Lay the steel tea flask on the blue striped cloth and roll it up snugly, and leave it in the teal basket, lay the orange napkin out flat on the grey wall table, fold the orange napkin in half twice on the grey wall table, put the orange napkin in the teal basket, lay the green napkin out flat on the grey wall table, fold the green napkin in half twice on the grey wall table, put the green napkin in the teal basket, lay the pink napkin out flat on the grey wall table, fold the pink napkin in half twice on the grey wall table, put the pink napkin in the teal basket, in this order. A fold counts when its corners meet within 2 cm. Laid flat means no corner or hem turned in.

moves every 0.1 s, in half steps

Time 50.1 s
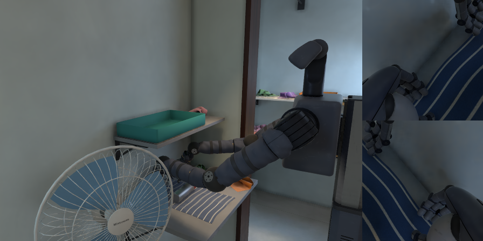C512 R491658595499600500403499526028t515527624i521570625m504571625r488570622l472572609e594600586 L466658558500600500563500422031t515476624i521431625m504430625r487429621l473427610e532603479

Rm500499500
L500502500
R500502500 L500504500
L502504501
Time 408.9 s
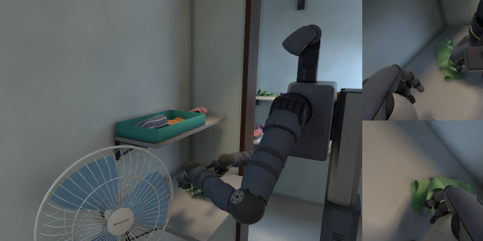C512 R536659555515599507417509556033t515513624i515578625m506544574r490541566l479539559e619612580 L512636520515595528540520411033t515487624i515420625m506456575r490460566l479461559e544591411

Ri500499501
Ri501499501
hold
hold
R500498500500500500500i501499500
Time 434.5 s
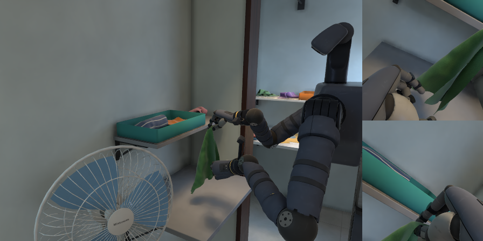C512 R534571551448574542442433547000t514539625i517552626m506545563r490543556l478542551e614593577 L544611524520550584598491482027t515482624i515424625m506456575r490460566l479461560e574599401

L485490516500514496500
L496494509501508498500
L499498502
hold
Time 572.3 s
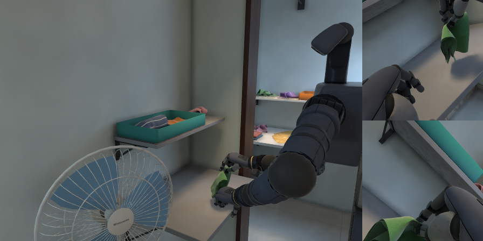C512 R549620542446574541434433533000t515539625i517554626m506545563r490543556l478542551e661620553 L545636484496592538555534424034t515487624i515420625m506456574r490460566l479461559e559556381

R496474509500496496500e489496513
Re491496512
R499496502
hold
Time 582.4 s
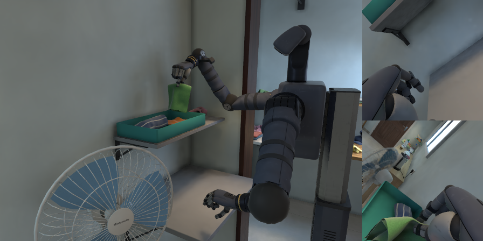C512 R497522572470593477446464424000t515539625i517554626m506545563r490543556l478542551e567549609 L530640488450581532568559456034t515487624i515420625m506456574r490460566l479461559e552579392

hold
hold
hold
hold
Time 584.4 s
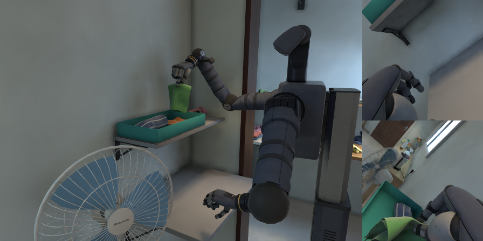C512 R497522572470593477446464424000t515539625i517554626m506545563r490543556l478542551e567549609 L530640488450581532568559456034t515487624i515420625m506456574r490460566l479461559e552579392

hold
hold
hold
hold
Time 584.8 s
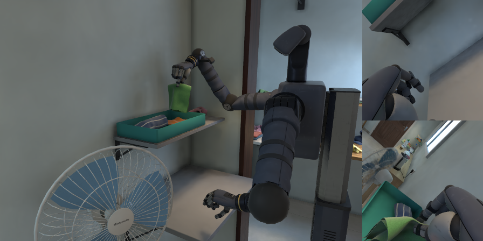C512 R497522572470593477446464424000t515539625i517554626m506545563r490543556l478542551e567549609 L530640488450581532568559456034t515487624i515420625m506456574r490460566l479461559e552579392

hold
hold
hold
hold
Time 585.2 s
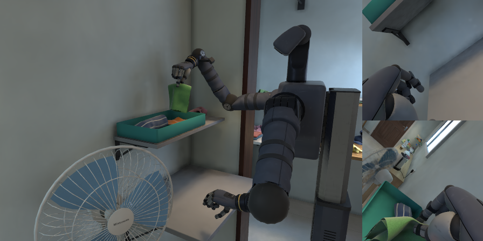C512 R497522572470593477446464424000t515539625i517554626m506545563r490543556l478542551e567549609 L530640488450581532568559456034t515487624i515420625m506456574r490460566l479461559e552579392

hold
hold
hold
R500506500
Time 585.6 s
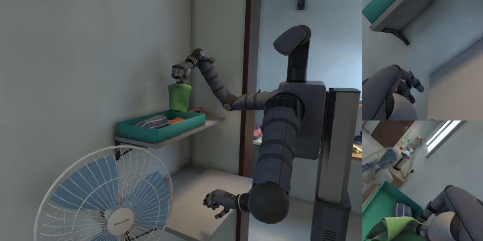C512 R497522572470593477446464424000t515539625i517554626m506545563r490543556l478542551e567549609 L530640488450581532568559456034t515487624i515420625m506456574r490460566l479461559e552579392

R500514500
R500524500503498499500
R501528498
R499530497503498499500
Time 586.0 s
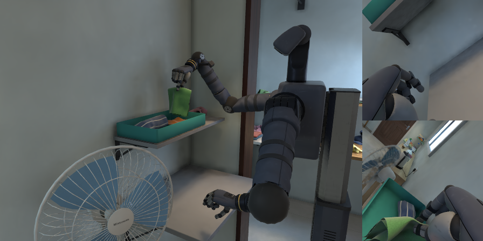C512 R497528572471593478447465423000t515539625i517554626m506545563r490543556l478542551e568553610 L530640488450581532568559456034t515487624i515420625m506456574r490460566l479461559e552579392

R498530495
R498530493500496500500
R498530493503496499500
R497530492
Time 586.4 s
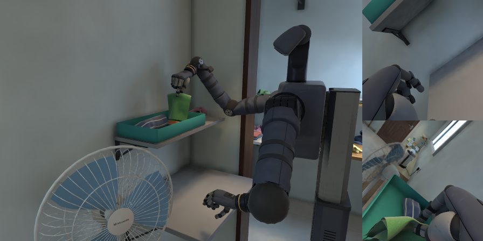C512 R496535571472594479448467421000t515539625i517554626m506545563r490543556l478542551e569557609 L530640488450581532568559456034t515487624i515420625m506456574r490460566l479461559e552579392

R495528490503498499500
R492526486503498497500
R490522481505500498500
R487518478505500498500
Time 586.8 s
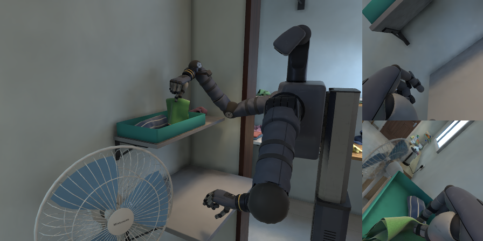C512 R494540568473595482448470420000t515539625i517554626m506545563r490543556l478542551e569559608 L530640488450581532568559456034t515487624i515420625m506456574r490460566l479461559e552579392

R486514475505500498500e493492495
R486510475505500498500e495482502
R486508475503500497500e494482500
R484510475503500497500e496482500
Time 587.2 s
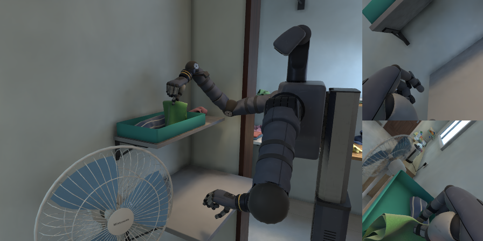C512 R491543562476596485448474419000t515539625i517554626m506545563r490543556l478542551e567557607 L530640488450581532568559456034t515487624i515420625m506456574r490460566l479461559e552579392

R484510475506500496500e494478500
R485512477506500496500e491484495
R486514475506500496500
R485516477508500497500
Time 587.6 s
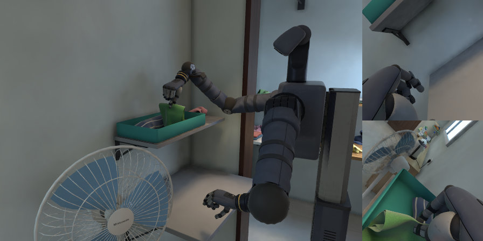C512 R488546557479597490447480418000t515539625i517554626m506545563r490543556l478542551e565553606 L530640488450581532568559457034t515487624i515420625m506456574r490460566l479461559e552579392

R486516480508500497500
R489514483
R494510487503500499500
R496506494
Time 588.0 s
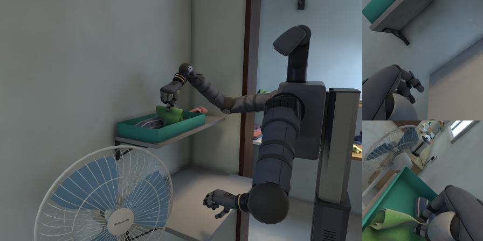C512 R486549553481598493447484417000t515539625i517554626m506545563r490543556l478542551e563552603 L530640488450581532568559457034t515487624i515420625m506456574r490460566l479461559e552579392

hold
hold
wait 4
R501498503
hold
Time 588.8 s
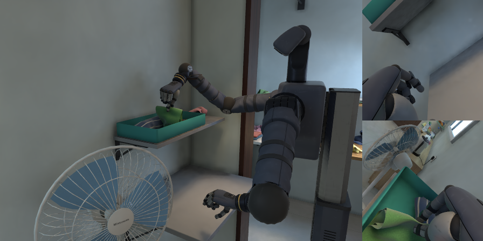C512 R486549554481598493447484417000t515539625i517554626m506545563r490543556l478542551e563552602 L530640488450581532568559456034t515487624i515420625m506456574r490460566l479461559e552579392

hold
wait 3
R498504495503500499500
R494508489503500497500
R491512484504500495500
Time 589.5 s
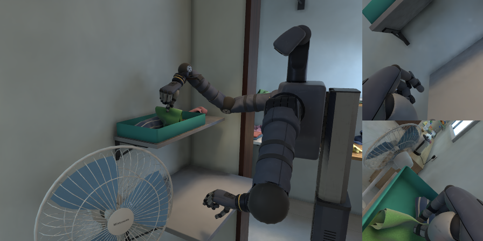C512 R485549553482598495446486417000t515539625i517554626m506545563r490543556l478542551e562552601 L530640488450581532568559456034t515487624i515420625m506456574r490460566l479461559e552579392

R488514480506500496500
R486516480508500497500
R486516480508500497500
R488516480506500496500
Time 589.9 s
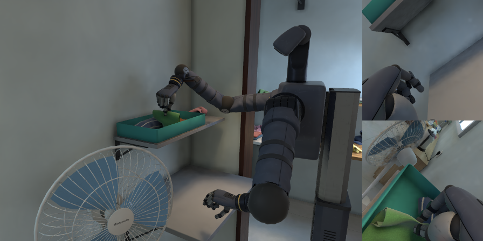C512 R482553548485599500446492416000t515539625i517554626m506545563r490543556l478542551e560550597 L530640488450581532568559456034t515487624i515420625m506456574r490460566l479461559e552579392

R488516480506500496500
R488518480508500495500
R488520480508500495500
R490520481508500497500
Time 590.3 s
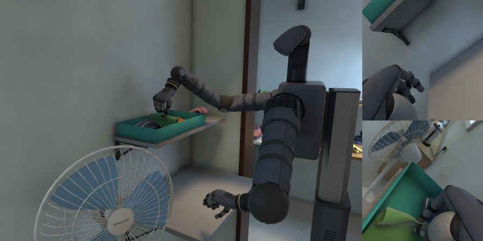C512 R480557544489599505446499416000t515539625i517554626m506545563r490543556l478542551e557549592 L530640488450581532568559456034t515487624i515420625m506456574r490460566l479461559e552579392

R489520483508500497500
R489520483508500495500e489480483
R490520481509500493500e491470486
R491520484508500495500e492472488
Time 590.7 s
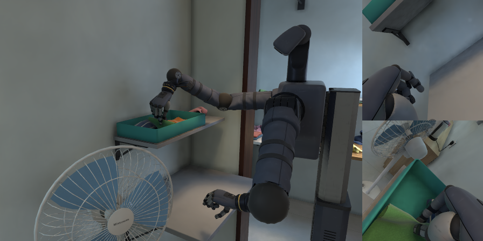C512 R478562541494599512446507416000t515539625i517554626m506545563r490543556l478542551e555545589 L530640488450581532568559456034t515487624i515420625m506456574r490460566l479461559e552579392

R491522484508500495500e491478484
R491524486511500494500e491476479
R491524486511500494500e493472480
R494518489508500495500e493476484
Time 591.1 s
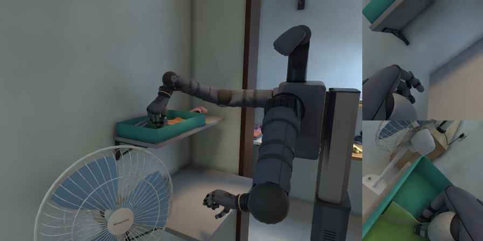C512 R476567537498598520447516417000t515539625i517554626m506545563r490543556l478542551e553539584 L530640488450581532568559456034t515487624i515420625m506456574r490460566l479461559e552579392

R496512494506500496500e495488485
R499506497e495498490
Re498500499
hold
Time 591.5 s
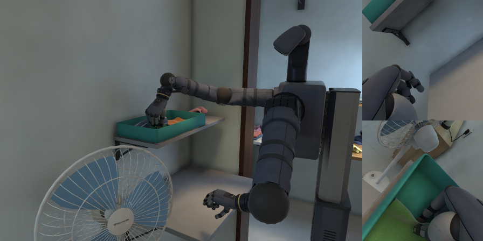C512 R475569537500597522447519417000t515539625i517554626m506545563r490543556l478542551e552538582 L530640488450581532568559456034t515487624i515420625m506456574r490460566l479461559e552579392

hold
hold
Rt501510496i501490496m500499502r500499502l500499501
Rt500501498i499499498m500499506r500499504l501498505
Rt500494499i499506499m500497508r500498508l501498507
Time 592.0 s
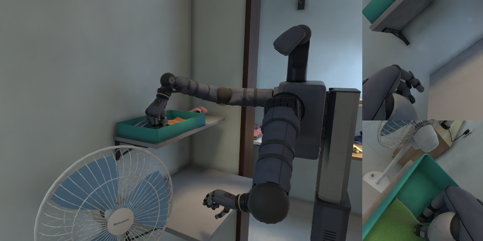C512 R475569537500597522447519417000t515539624i516555625m506544567r490542559l478540554e552538582 L530640488450581532568559456034t515487624i515420625m506456574r490460566l479461559e552579392

Rt500493500i499507500m500499505r500499505l501498506
Rt500493500i499507500m500500502l500499504
Rt500497500i499503500m500500502r500500502
Rm500500502
R500500500t500498500i499503500m500500502r500500502
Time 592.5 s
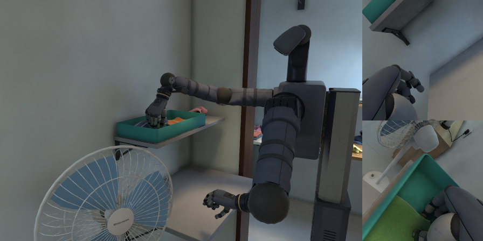C512 R475569537500597522447519417005t515532624i515561625m507543572r490541564l478539559e552538582 L530640488450581532568559457034t515487624i515420625m506456574r490460566l479461559e552579392

R499500497m500501502r500500502
R496498494t500495500i500505500e498486493
R495496492e498482493
R497494492t500495500i500504500e497484492
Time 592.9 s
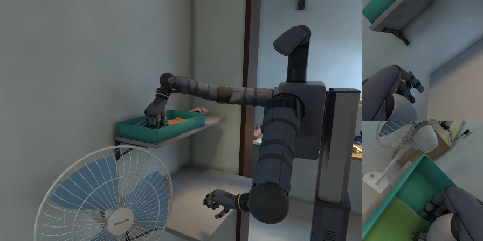C512 R474568536500597522447519417012t515528624i515566625m507544574r490541566l478539559e552535581 L530640488450581532568559457034t515487624i515420625m506456574r490460566l479461559e552579392

R497492492t500496500i500504500e495486490
R496488494t500496500i499504500e497484490
R498482495t500496500i499504500e498478493
R499476497t500496500i500504500e498472493
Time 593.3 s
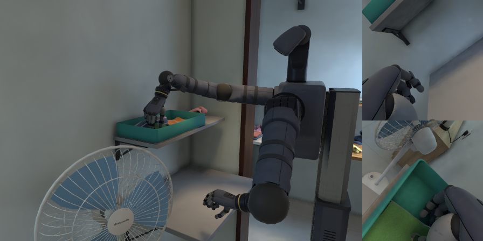C512 R473566534500597522447519417019t515523624i515570625m507544574r490541566l478539559e552532580 L530640488450581532568559456034t515487624i515420625m506456574r490460566l479461559e552579392

R500464500t500496500i500504500e502466494
R501460503500502500500e502462494
R502466505501508498500e502468494
R503474508500514496500t500499500e503474497
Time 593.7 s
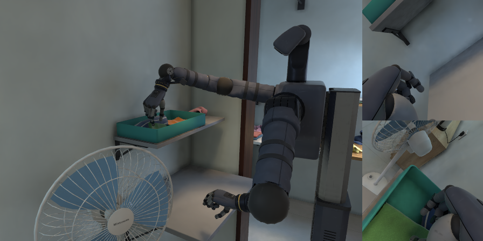C512 R474558535501597523445520419024t515520624i515574625m507544574r490541566l478539559e552524578 L530640488450581532568559456034t515487624i515420625m506456574r490460566l479461559e552579392

R506476513498518495500e508472507
R509474521498520495500t500499500i500501500e509470514
R513472527498524495500e511474521
R516472532497528492500t500498500i500501500e514480525
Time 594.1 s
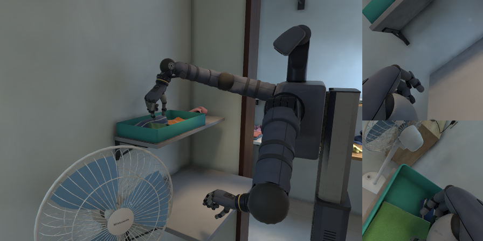C512 R476553538509598520434521428025t515519624i515575625m507544574r490541566l478539559e555518581 L530640488450581532568559457034t515487624i515420625m506456574r490460566l479461559e552579392

R517474534497528492500e512480524
R517474534497528492500i500501500
R518478537497528492500
R519480540498528493500t500499500i500501500
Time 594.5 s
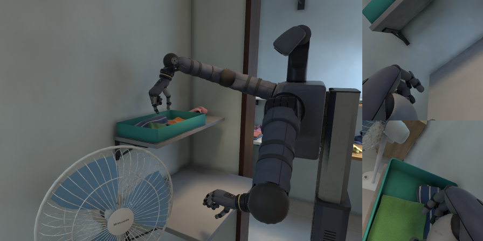C512 R480547546518597515421523444027t514518624i515576625m507544574r490541566l478539559e558514587 L530640488450581532568559457034t515487624i515420625m506456574r490460566l479461559e552579392

R522482543498528493500i500501500
R523486541497528492500t501499500i500501500
R522490538497526492500
R519494535498522493500i500501500
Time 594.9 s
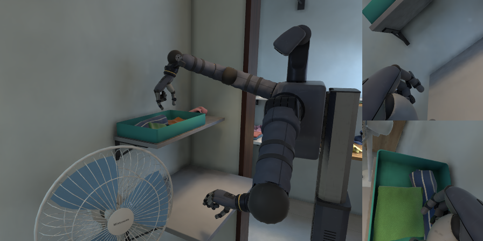C512 R485544555526596508412527461029t515517624i515577625m507544574r490541566l478539559e562513595 L530640488450581532568559456034t515487624i515420625m506456574r490460566l479461559e552579392

R516496532500518496500t500499500
R514496525500514496500
R508498514499508497500
hold
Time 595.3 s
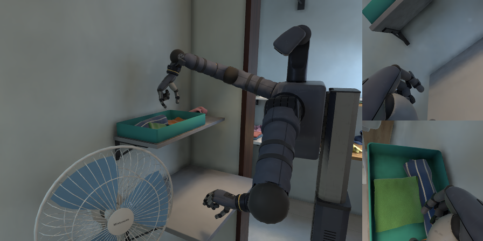C512 R488543560530595504409529470030t515516624i515578625m507544574r490541566l478539559e564512599 L530640488450581532568559456034t515487624i515420625m506456574r490460566l479461559e552579392

R500500500
hold
B499500499
B491500496
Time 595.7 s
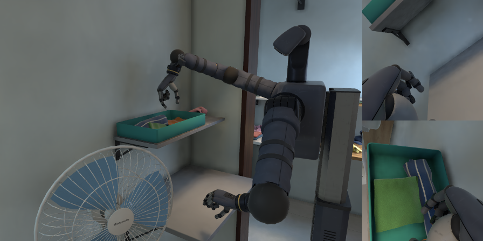C512 R488543560530595504409529470030t515516624i515578625m507544574r490541566l478539559e564512599 L530640488450581532568559456034t515487624i515420625m506456574r490460566l479461559e552579392

B477500491
B462501484
B452501478
R514492497 B448501478
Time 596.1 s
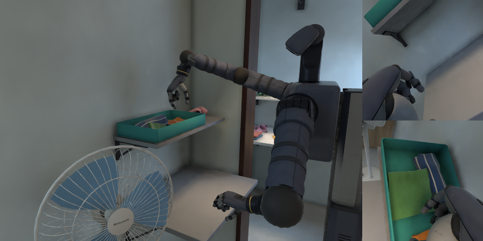C512 R503544558530595503408530474030t515516624i515578625m507544574r490541566l478539559e581512594 L543640485452581533567559454034t515487624i515420625m506456574r490460566l479461559e562579388

B450501480
B460501483
B474501489
hold
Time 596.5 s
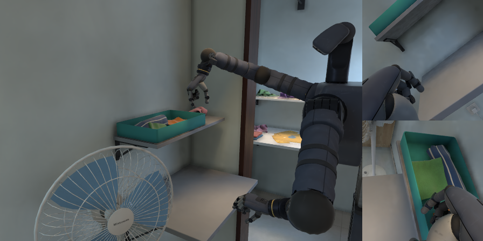C512 R523543555529596502407529478030t515516624i515578625m507544574r490541566l478539559e602512588 L559639480453581536564559451034t515487624i515420625m506456574r490460566l479461559e572579383

R492506505
hold
hold
hold
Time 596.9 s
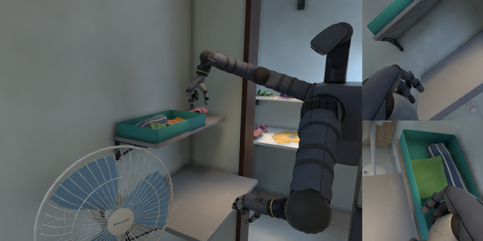C512 R522544556530595501407530478030t515516624i515578625m507544574r490541566l478539559e602512588 L558640481454581536564559451034t515487624i515420625m506456574r490460566l479461559e572579383

hold
hold
hold
hold
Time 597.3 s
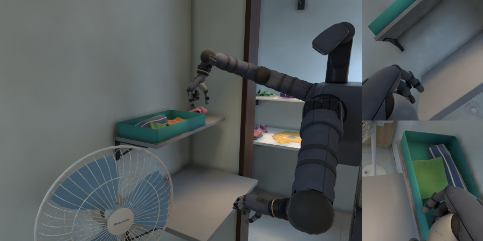C512 R522543556530595502407529478030t515516624i515578625m507544574r490541566l478539559e602512588 L558640480453581536564559451034t515487624i515420625m506456574r490460566l479461559e572579383

hold
R508498507501506503500 B500500500
R516498519502512507500
R521498534503520510500
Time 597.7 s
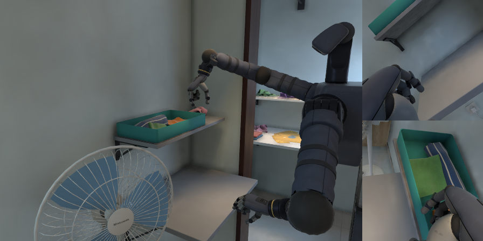C512 R524543557527596501405527483030t515516624i515578625m507544574r490541566l478539559e604512591 L558640480453581536564559451034t515487624i515420625m506456574r490460566l479461559e572579383

R526498542502526511500
R530498544501526513500
R528500543503526514500
R526500542504528512500
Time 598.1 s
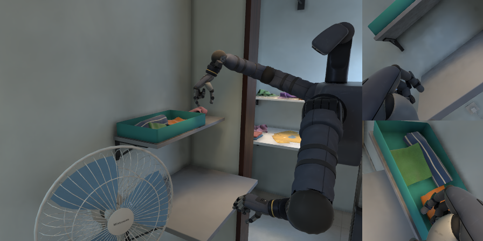C512 R529543567518598498402518503030t515516624i515578625m507544574r490541566l478539559e614512602 L558640481453581536564559451034t515487624i515420625m506456574r490460566l479461559e572579383

R526498542504528512500e547492533
R526498544504526512500e549490530
R526500544504526512500
R526500544505528510500
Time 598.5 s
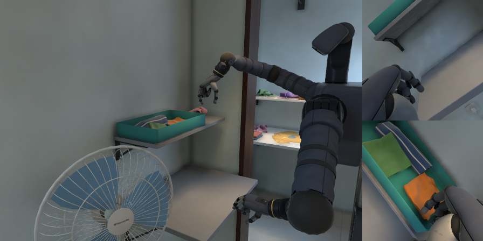C512 R534543577507600498403508524030t515516624i515578625m507544574r490541566l478539559e625511608 L558640480453581536564559451034t515487624i515420625m506456574r490460566l479461559e572579383

R523500545506530507500
R521502545507530505500
R519500544507528505500
R517500545507528505500
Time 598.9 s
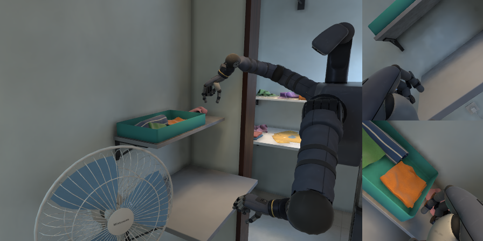C512 R539543587502600502411501545030t515516624i515578625m507544574r490541566l478539559e631510612 L558640480453581536564559451034t515487624i515420625m506456574r490460566l479461559e572579383

R516502547504530506500
R516502547506530507500e519490505
R516502547507528505500
R516502547507528505500
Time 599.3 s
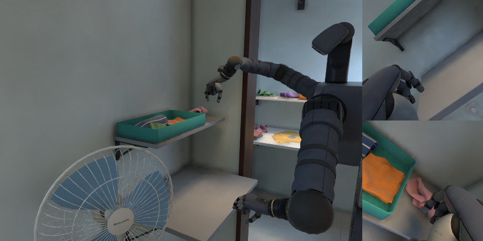C512 R542544598498600506423495564030t515516624i515578625m507544574r490541566l478539559e635509613 L558640480453581536564559451034t515487624i515420625m506456574r490460566l479461559e572579383

R514504546506528507500
R509502538505522504500
R507502526504516501500
R503500514502510501500
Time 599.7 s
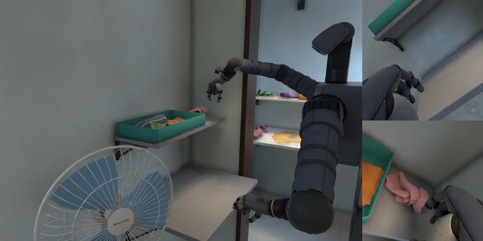C512 R545544606496599510436490576030t515516624i515578625m507544574r490541566l478539559e637510614 L558640481453581536564559451034t515487624i515420625m506456574r490460566l479461559e572579383

R501500503
hold
hold
hold
hold
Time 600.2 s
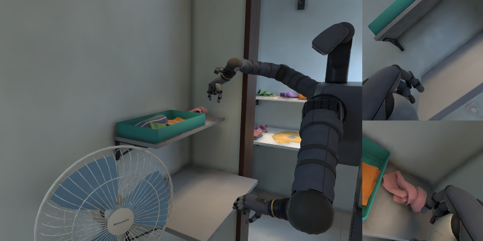C512 R545544607496599510437490577030t515516624i515578625m507544574r490541566l478539559e637510614 L558640480453581536564559451034t515487624i515420625m506456574r490460566l479461559e572579383

Re499512504
Re490536509
Re485552511
Re484554509
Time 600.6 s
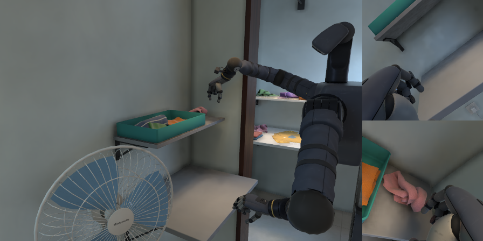C512 R545544607496599510437490577030t515516624i515578625m507544574r490541566l478539559e635516615 L558640480453581536564559451034t515487624i515420625m506456574r490460566l479461559e572579383

Re481558505
Re480560503
Re475556497
R500500500502500501500e476556495
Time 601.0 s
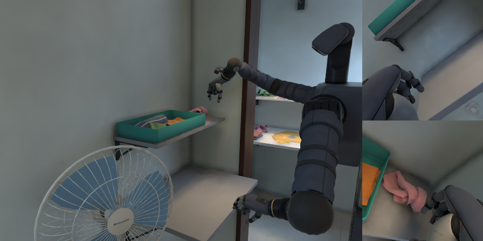C512 R545544607496599510437490577030t515516624i515578625m507544574r490541566l478539559e630529616 L558640480453581536564559451034t515487624i515420625m506456574r490460566l479461559e572579383

Re477556493
Re473554487 Le499498502
Re469556481
Re469554479
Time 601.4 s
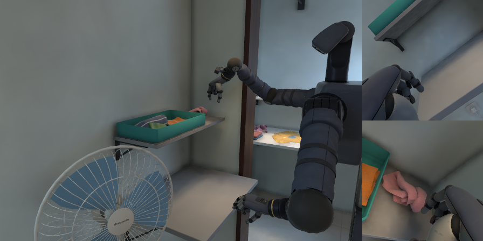C512 R545544607496599510437489577030t515516624i515578625m507544574r490541566l478539559e624541613 L558639481453581536564559451034t515487624i515420625m506456574r490460566l479461559e572578383

Re475540482
hold
R500498500500500500500
hold
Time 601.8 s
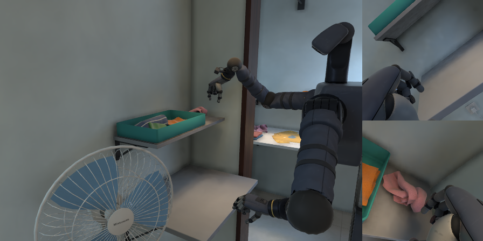C512 R545544607496599510437489577030t515516624i515578625m507544574r490541566l478539559e621546611 L558640480453581536564559451034t515487624i515420625m506456574r490460566l479461559e572579383

hold
R499500502
R503500510
R507502522502502501500e515494510
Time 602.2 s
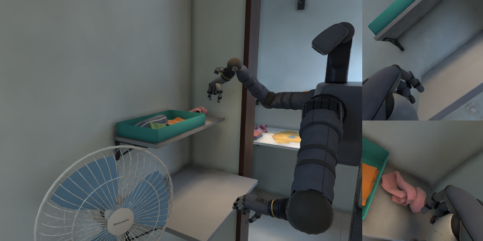C512 R545544608496599511437489577030t515516624i515578625m507544574r490541566l478539559e621546611 L558640480453581536564559451034t515487624i515420625m506456574r490460566l479461559e572579383

R507504537502504501500e526488516
R509504549502504501500e530490518
R508506552504504500500e525496514
R502508550504504500500e516502508
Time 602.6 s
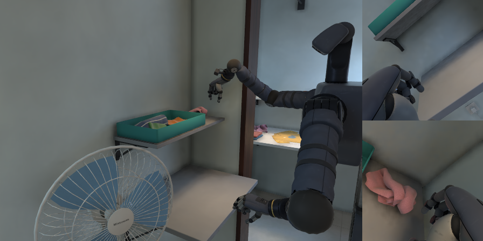C512 R547545619496599513439487579030t515516624i515578625m507544574r490541566l478539559e627545615 L558639481453581536564559451034t515487624i515420625m506456574r490460566l479461559e572579383

R498508551502506501500e514498508
R495510552502506501500e512498507
R491512550503506499500e504502501
R488512547503506499500
